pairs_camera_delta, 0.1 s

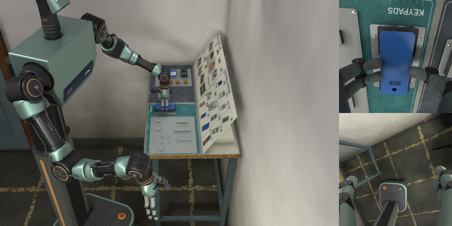R -39 322 1387, 27 64 72, -30 77 -56, 126, tips 0 -75 146, 12 74 147, -12 74 147. L -26 -40 2199, 0 75 66, -1 -66 75, 41, tips 0 30 130, 12 -28 131, -12 -28 131. Base. Camera 2269, -1 -75 -66

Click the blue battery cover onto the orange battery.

R: rotation rx=+0.0 ry=+0.0 rz=+0.0 index index_x=+0 index_y=+0 index_z=+0 middle middle_x=+0 middle_y=+0 middle_z=+0 | L: position x=+1 y=+2 z=+2 rotation rx=+0.0 ry=+0.0 rz=+0.1 grip=-15 thumb thumb_x=+0 thumb_y=-2 thumb_z=-1 index index_x=+0 index_y=+2 index_z=-1 middle middle_x=+0 middle_y=+2 middle_z=-1 | base forward=+0 left=+0 turn_left=+0.0
